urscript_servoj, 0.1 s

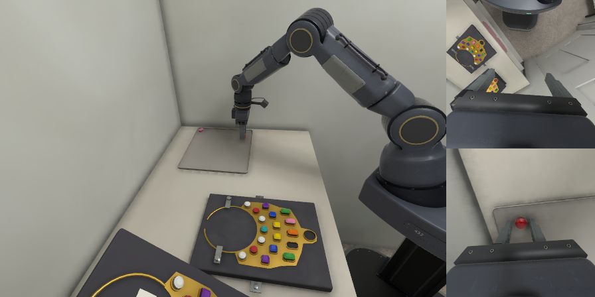R joints 63 37 -29 74 18 54 -41, 144 -716 22, 0 0 -100, 77 63 0, 38. L joints -42 24 5 55 -17 115 42, 376 30 466, 0 0 -100, 0 100 0, 110. Torso joints 507. Base. Camera 722 -117 518, -50 -65 -57, -77 64 -5
servoj([1.1001, 0.6396, -0.4993, 1.2865, 0.3144, 0.9409, -0.7194]) # right
rq_move(167) # right
servoj([-0.7332, 0.4219, 0.0884, 0.9612, -0.3005, 2.0045, 0.7252]) # left
rq_move(0) # left
set_torso([0.507])
set_base([0.000, 0.000, 0.0000])

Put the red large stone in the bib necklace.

servoj([1.0989, 0.6398, -0.5003, 1.2868, 0.3142, 0.9415, -0.7158]) # right
rq_move(255) # right
set_base([0.000, 0.000, 0.0002])
